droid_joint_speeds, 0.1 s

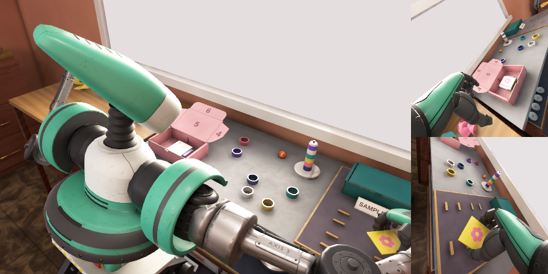R joints 80 88 -72 67 126 -76 -75, 450 -570 904, 0 1 -100, 66 75 1, 64, tips 15 7 125, 21 86 125, 4 85 125, -13 87 121, -28 83 109. L joints 0 52 55 121 97 -94 -23, 380 402 1043, 22 -15 -96, -79 56 -26, 55, tips 15 1 125, 15 -94 126, 6 -44 75, -10 -40 66, -22 -39 59. Torso joints 203. Base. Camera -261 -506 1590, 65 52 -56, 62 -78 0

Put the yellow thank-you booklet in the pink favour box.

[0.20, 0.14, 0.31, 0.73, -0.20, -0.18, 0.63, 0.49, 0.000, 0.000, 0.000, 0.000, 0.000, 0.000, 0.000, 0.000, 0.000, 0.000, 0.000, 0.000, 0.000, 0.000, 0.000, 0.00, 0.00, 0.00, 0.01, 0.00, 0.00, 0.00, 0.43, 0.000, 0.000, 0.000, 0.000, 0.000, 0.000, 0.000, 0.000, 0.000, 0.000, 0.000, 0.000, 0.000, 0.000, 0.000, 0.000, 0.000, 0.000, 0.00]
